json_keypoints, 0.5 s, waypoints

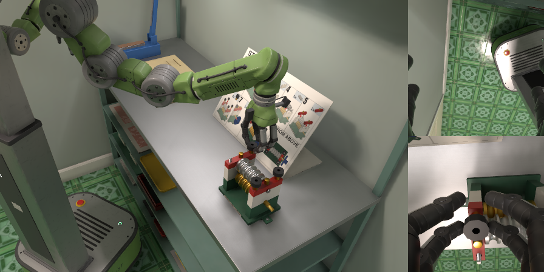R 213 -716 159, 0 0 -100, -54 -84 0, 19, tips 19 -18 146, 18 17 146, -18 20 147, -18 -20 147. L 418 256 161, 0 0 -100, -38 -92 0, 126, tips 18 74 147, 18 -74 147, -18 -74 147, -18 74 147. Base. Camera -535 -936 809, 68 36 -63, 48 -88 2
{"right": {"points": [212.7, -716.2, 279.0, 223.1, -699.3, 159.0, 202.0, -732.3, 159.0], "thumb": [18.6, -17.8, 146.2], "index": [18.4, 17.4, 146.3], "middle": [-18.4, 20.1, 146.9], "ring": [-18.4, -20.3, 147.2]}, "left": {"points": [418.3, 256.1, 281.1, 390.2, 188.8, 161.1, 446.1, 323.8, 161.2], "thumb": [18.4, 74.0, 146.6], "index": [18.4, -74.1, 146.5], "middle": [-18.4, -74.1, 146.5], "ring": [-18.4, 74.1, 146.5]}, "base": [0.0, 0.0, 0.000]}

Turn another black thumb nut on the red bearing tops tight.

{"right": {"points": [213.1, -716.1, 278.9, 228.2, -692.0, 158.9, 197.7, -740.1, 158.9], "thumb": [18.6, -26.8, 146.2], "index": [18.4, 26.4, 146.3], "middle": [-18.4, 20.6, 144.2], "ring": [-18.4, -19.4, 143.5]}, "left": {"points": [418.4, 256.3, 281.1, 390.3, 188.9, 161.1, 446.1, 323.9, 161.1]}, "base": [0.1, 0.0, 0.000]}
